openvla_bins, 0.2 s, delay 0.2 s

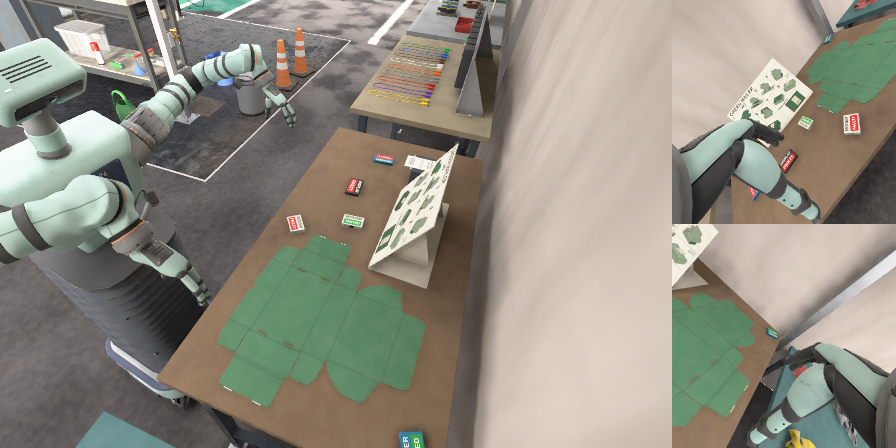R -283 115 641, -4 69 72, 88 37 -30, 81, tips 13 -10 103, 18 89 104, 3 90 105. L -190 -344 1147, -4 69 72, -88 -37 31, 81, tips 13 10 103, 18 -89 104, 3 -89 105. Base. Camera 1695, 4 -69 -72

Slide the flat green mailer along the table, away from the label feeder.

129 127 129 127 128 128 255 128 128 128 128 128 128 128 128 128 129 128 130 127 128 128 255 128 128 128 128 128 128 128 128 128 128 128 128
